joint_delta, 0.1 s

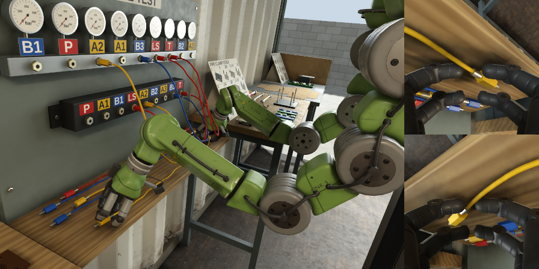R joints 7 -1 33 79 137 102 82, 596 -312 9, 41 -26 -87, 53 85 0, 10, tips 18 -14 131, 18 12 131, -18 10 131, -18 -11 131. L joints 4 1 26 85 130 106 87, 586 300 8, 38 30 -87, -61 79 0, 20, tips 19 19 130, 18 -17 130, -18 -15 131, -18 15 131. Torso joints 659. Base. Camera 176 708 452, 37 -86 -36, -90 -43 10

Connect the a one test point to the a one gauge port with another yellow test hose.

R500500498499501496502497t500498500i500495500m500495500r500505500 L500500499499500498501494t500497501i500504501m500505500r500495500 B500500500
